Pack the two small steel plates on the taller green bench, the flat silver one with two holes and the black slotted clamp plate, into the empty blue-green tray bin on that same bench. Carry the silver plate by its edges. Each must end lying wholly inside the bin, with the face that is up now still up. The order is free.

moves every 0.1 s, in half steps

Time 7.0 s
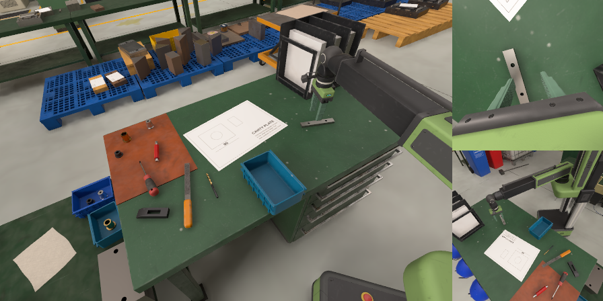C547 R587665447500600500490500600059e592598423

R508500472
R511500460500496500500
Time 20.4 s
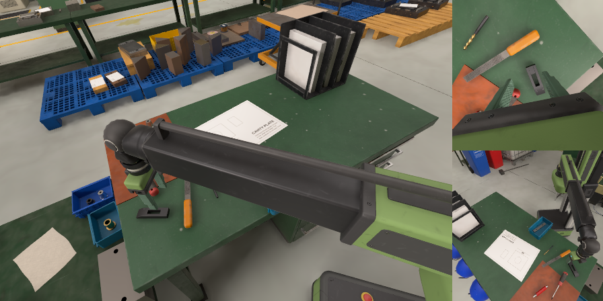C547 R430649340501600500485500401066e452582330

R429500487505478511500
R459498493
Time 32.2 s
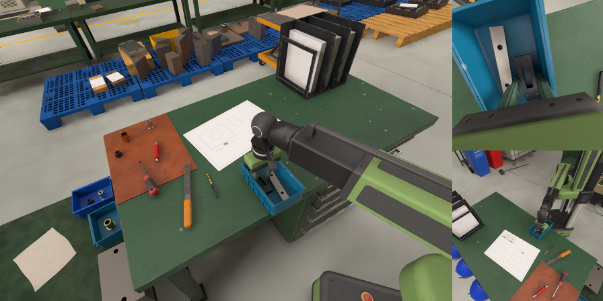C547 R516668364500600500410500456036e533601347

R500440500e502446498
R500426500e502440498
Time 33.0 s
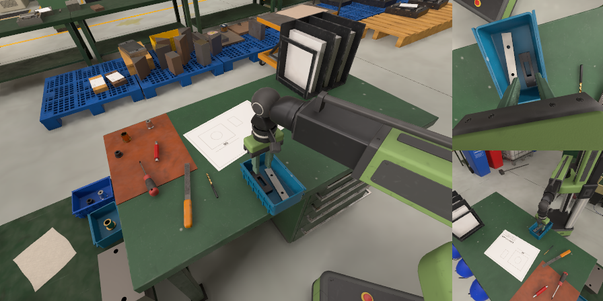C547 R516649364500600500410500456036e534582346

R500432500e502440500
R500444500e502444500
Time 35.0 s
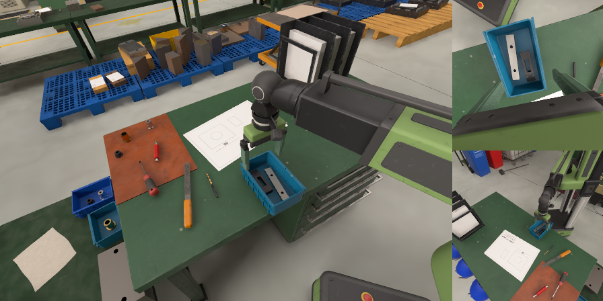C547 R516640364500600500410500456110e534573347

done
